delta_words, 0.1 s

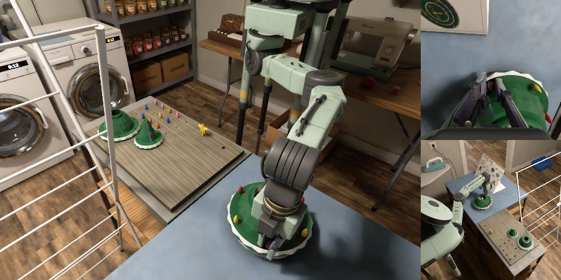R 130 517 276, 0 100 0, -77 0 64, 17. Base. Camera 591, 0 63 77, 100 -1 0

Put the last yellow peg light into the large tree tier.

R up 12 tipaway 0 open 9 B500500500
